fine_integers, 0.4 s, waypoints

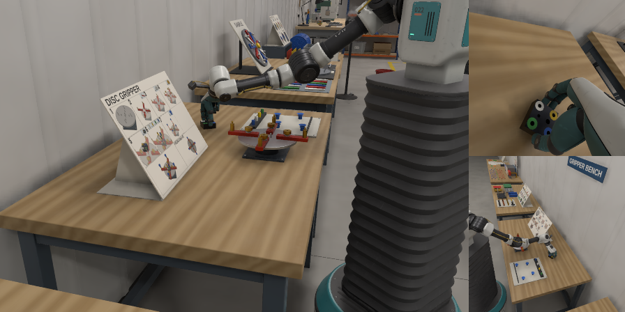R 403 -677 845, 0 0 -100, -25 -97 0, 49, tips 15 14 125, 23 78 126, 6 77 125, -10 40 65, -21 40 59. Base. Camera 1252 715 1327, -54 -76 -36, -82 57 1
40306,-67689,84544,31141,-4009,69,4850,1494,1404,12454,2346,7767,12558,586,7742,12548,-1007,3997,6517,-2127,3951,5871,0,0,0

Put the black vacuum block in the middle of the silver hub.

40242,-67700,86223,31139,-4006,74,3350,1586,2891,12245,2343,6947,12437,588,6927,12330,-1005,3993,6094,-2026,4053,5497,-18,-42,6
